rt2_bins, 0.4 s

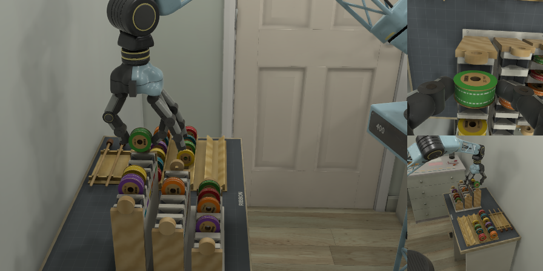R 765 -91 225, 0 -1 -100, -97 26 0, 46, tips 0 -36 176, 30 95 176, 0 34 178, -30 95 176. Base. Camera 853 929 727, -20 -87 -44, -97 22 0

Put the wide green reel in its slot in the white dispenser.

0 128 128 127 128 128 128 203 128 128 128 128 128 128 128 128 128 128 128 128 128 128 128
